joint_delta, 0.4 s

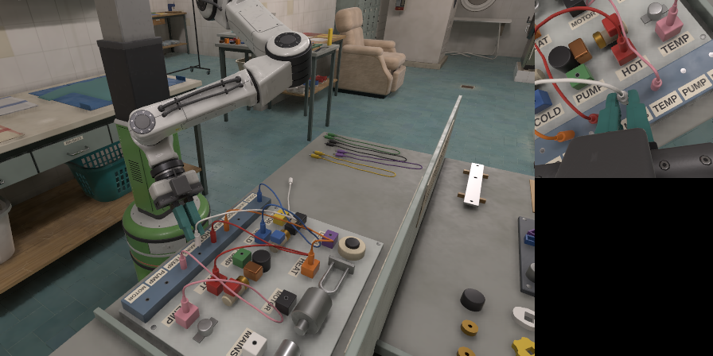R joints 22 74 108 100 -33 -89 -111, 584 -454 88, 61 -22 -76, -35 -94 -1, 12. Torso joints 562. Base. Camera 1001 -837 535, -45 73 -50, 85 52 -1

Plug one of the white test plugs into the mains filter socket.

R500481509484518513499489 B500500500
